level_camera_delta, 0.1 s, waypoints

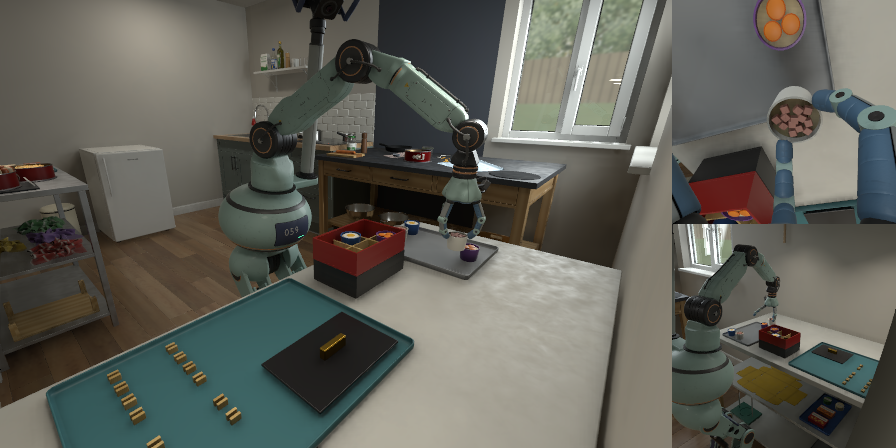R 326 304 827, 0 100 5, -1 5 -100, 106, tips 0 -111 126, 32 18 148, -30 18 147. Base. Camera 1194, 0 33 94, 100 0 0

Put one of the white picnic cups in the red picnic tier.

R444455507500500501486t500499500i491498498m510499498 B500501500
